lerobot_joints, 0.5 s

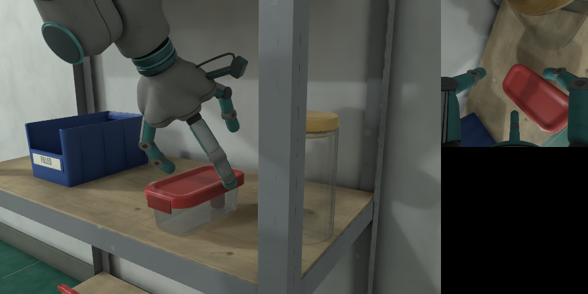R joints -21 14 85 46 -74 14 -85, 681 168 104, 55 -3 -83, -83 5 -55, 133, tips 0 -76 179, 66 39 179, -66 39 179. Camera 184 -218 265, 79 57 -23, 58 -81 -2
{"j1.pos": -21.1, "j2.pos": 14.2, "j3.pos": 85.5, "j4.pos": 45.9, "j5.pos": -74.0, "j6.pos": 13.6, "j7.pos": -85.4, "grip.pos": 72, "thumb_x.pos": 0.0, "thumb_y.pos": -76.3, "thumb_z.pos": 178.9, "index_x.pos": 65.7, "index_y.pos": 38.8, "index_z.pos": 178.9, "middle_x.pos": -66.0, "middle_y.pos": 38.5, "middle_z.pos": 179.2}

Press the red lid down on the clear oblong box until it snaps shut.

{"j1.pos": -20.8, "j2.pos": 12.1, "j3.pos": 84.5, "j4.pos": 48.7, "j5.pos": -76.2, "j6.pos": 13.4, "j7.pos": -84.1, "grip.pos": 73, "thumb_x.pos": 0.0, "thumb_y.pos": -76.4, "thumb_z.pos": 178.7, "index_x.pos": 66.1, "index_y.pos": 38.9, "index_z.pos": 178.9, "middle_x.pos": -66.0, "middle_y.pos": 38.6, "middle_z.pos": 179.1}
